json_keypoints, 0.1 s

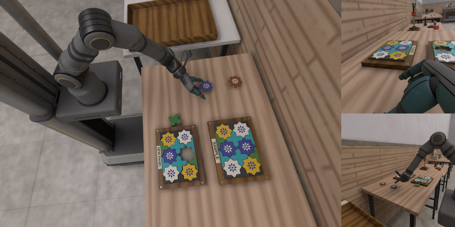R 571 -45 911, 77 -5 -63, -7 -100 0, 56, tips 12 -7 104, 12 85 105, 6 37 62. Base. Camera 445 -450 1586, -4 41 -91, 99 -9 -8
{"arm": {"points": [478.9, -38.8, 986.7, 574.0, -7.2, 910.5, 569.0, -82.9, 910.6], "thumb": [12.2, -7.3, 104.2], "index": [12.4, 85.4, 105.0], "middle": [5.6, 37.0, 62.1]}, "base": [0.0, 0.0, 0.000]}

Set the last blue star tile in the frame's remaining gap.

{"arm": {"points": [498.1, -7.4, 968.5, 591.8, 30.5, 893.5, 591.5, -45.5, 893.1], "thumb": [12.2, -7.5, 104.6], "index": [12.5, 85.5, 105.3], "middle": [5.6, 37.0, 61.4]}}
